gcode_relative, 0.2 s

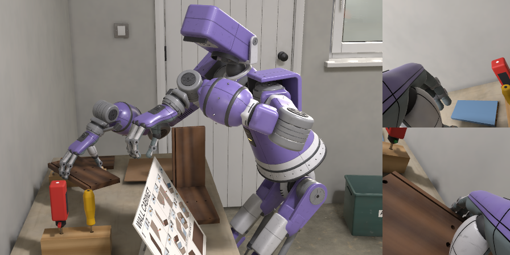R 619 -93 126, 3 2 -100, 94 34 4, 96, tips 15 -17 119, 22 113 120, 4 113 121, -12 113 119. L 520 321 323, 25 6 -97, -93 -25 -26, 34, tips 15 -22 124, 21 -71 125, 4 -71 125, -13 -71 121. Base. Camera 845 1588 791, -33 -90 -29, -94 35 -1

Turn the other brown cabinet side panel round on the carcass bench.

T1 G91 G1 X15.5 Y-4.0 Z-9.1 A0.2 B0.2 C-7.9 S96.0
T1 M100 (ring) -0.2 -1.0 0.2
T2 G91 G1 X0.0 Y0.0 Z0.0 A0.0 B0.0 C0.0 S34.5
